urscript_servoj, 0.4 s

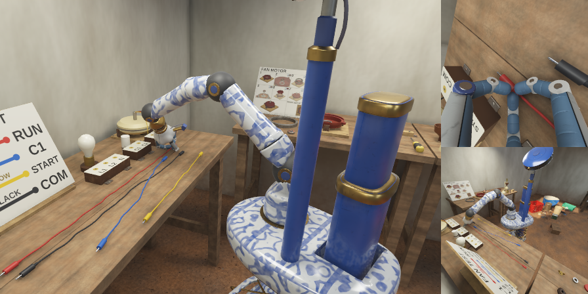R joints -17 42 -1 79 -42 60 -77, 648 15 5, 25 -55 -80, -34 73 -60, 7, tips 0 -15 131, 10 3 132, -9 3 132. Torso joints 358. Base. Camera -370 763 542, 64 -66 -39, -71 -70 3
servoj([-0.2952, 0.7369, -0.0216, 1.3795, -0.7329, 1.0542, -1.3380])
rq_move(242)
set_thumb([0.000, -0.015, 0.131])
set_index([0.010, 0.003, 0.132])
set_middle([-0.009, 0.003, 0.132])
set_torso([0.358])
set_base([0.000, 0.000, 0.0000])

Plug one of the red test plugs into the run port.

servoj([-0.2656, 0.7127, -0.0063, 1.3570, -0.6843, 1.0699, -1.3438])
rq_move(255)
set_thumb([0.000, -0.013, 0.131])
set_index([0.003, 0.002, 0.128])
set_middle([-0.003, 0.002, 0.128])
set_base([0.000, 0.000, -0.0001])
